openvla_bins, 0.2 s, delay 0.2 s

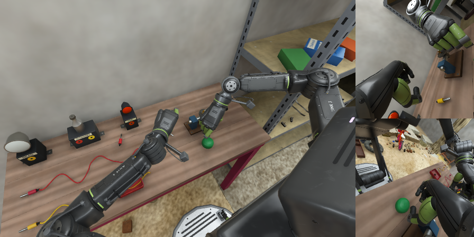R 143 63 778, -3 61 79, -61 62 -50, 18, tips 17 24 106, 17 70 108, 6 44 74, -10 40 66, -21 39 59. L -33 10 743, -8 0 100, -43 90 -3, 16, tips 17 -26 106, 17 -68 108, 6 -44 74, -10 -40 66, -22 -39 59. Base. Camera 737, 2 -61 -79

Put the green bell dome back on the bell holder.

128 129 129 128 124 123 48 128 128 128 128 128 128 128 128 128 128 128 128 128 128 128 128 128 128 128 128 128 42 128 128 128 128 128 128 128 128 128 128 128 128 128 128 128 128 128 128
